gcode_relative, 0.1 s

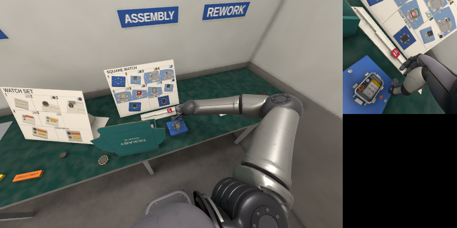R 522 -207 52, 0 1 -100, 100 0 0, 16, tips 14 19 91, 14 59 92, 6 36 62, -8 34 55. Base. Head -19 51. Camera 122 -27 615, 60 -20 -78, -32 -95 0

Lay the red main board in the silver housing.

G91 G1 X20.9 Y3.8 Z-0.6 A1.3 B-0.2 C0.1 S14.4
M100 (thumb) 0.0 1.7 0.0
